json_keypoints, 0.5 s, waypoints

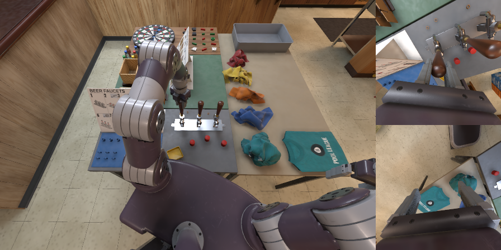R 323 -433 360, 0 0 -100, 0 100 0, 94. L 464 284 238, 0 0 -100, -16 -99 0, 32. Base. Head 25 60. Camera 3 28 922, 45 21 -87, 42 -91 0
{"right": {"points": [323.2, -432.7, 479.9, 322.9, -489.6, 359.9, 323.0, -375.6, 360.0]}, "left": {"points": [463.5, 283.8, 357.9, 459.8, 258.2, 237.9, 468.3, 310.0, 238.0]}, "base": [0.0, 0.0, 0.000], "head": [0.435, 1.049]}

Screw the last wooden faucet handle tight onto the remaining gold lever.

{"right": {"points": [323.0, -433.0, 479.8, 322.9, -490.0, 359.8, 322.9, -376.0, 359.8]}, "left": {"points": [462.8, 282.2, 357.1, 448.5, 264.4, 236.9, 478.0, 301.8, 237.3]}, "base": [-0.1, -0.1, 0.000]}
